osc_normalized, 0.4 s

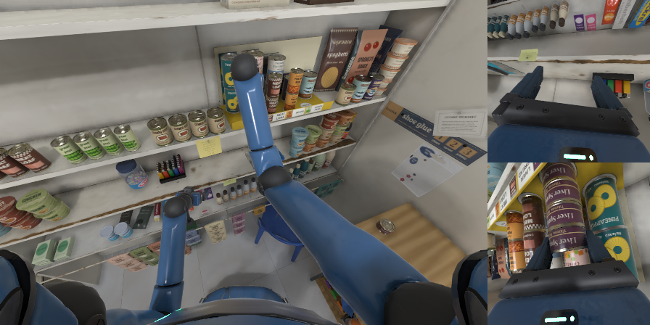R 769 -30 539, 78 -13 -62, 16 99 0, 64. L 529 224 160, 70 -2 -72, 3 100 0, 93. Base. Head 0 49. Camera 107 0 856, 66 0 -75, 0 -100 0

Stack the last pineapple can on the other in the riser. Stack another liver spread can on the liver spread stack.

[-0.008, 0.000, 0.003, 0.000, 0.000, 0.000, -0.67, 0.000, 0.000, 0.000, 0.000, 0.000, 0.000, -0.98, 0.000, 0.000, 0.000, 0.000, 0.000]
